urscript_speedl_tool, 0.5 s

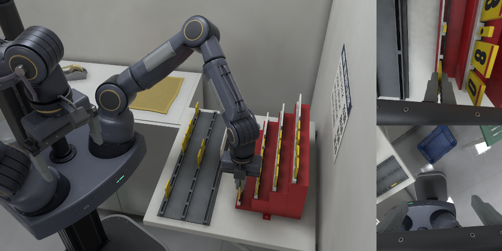R -251 502 496, 0 100 0, -64 0 -77, 110. L 110 894 728, 0 100 0, 97 0 -25, 4. Base. Camera 978, -4 66 75, 100 6 0

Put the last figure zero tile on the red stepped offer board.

speedl(in_tool([0.000, 0.000, 0.000, 0.00, 0.00, 0.00]), a=5) # right
rq_move(0) # right
speedl(in_tool([0.000, 0.003, 0.018, 0.00, 0.00, -0.02]), a=5) # left
rq_move(255) # left
set_base([0.000, 0.000, 0.000])
